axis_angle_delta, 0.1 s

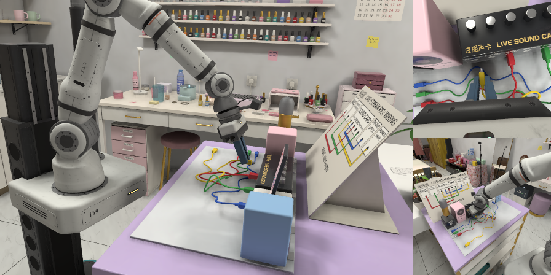R 505 241 63, 39 8 -92, 20 -98 0, 11. Camera 857 -530 412, -50 80 -32, 84 54 3

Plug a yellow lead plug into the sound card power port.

position: 1.2 1.3 -0.9; rotation: 0.00 0.00 1.00 4.0; gripper: 0.0
